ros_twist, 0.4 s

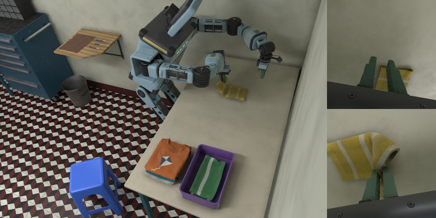R 410 92 867, 18 1 -98, -98 -5 -18, 8. L 647 173 922, -1 0 -100, 3 -100 0, 21. Base. Camera 926 -1304 2118, -43 56 -70, 86 50 -13

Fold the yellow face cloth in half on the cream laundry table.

right_twist: {linear: {x: 0.060, y: 0.003, z: 0.024}, angular: {x: -0.02, y: 0.09, z: 0.00}}
right_gripper: {position: 0.007}
left_twist: {linear: {x: 0.000, y: 0.000, z: 0.000}, angular: {x: -0.02, y: -0.01, z: 0.00}}
left_gripper: {position: 0.021}
cmd_vel: {linear: {x: 0.000, y: 0.000}, angular: {z: 0.000}}
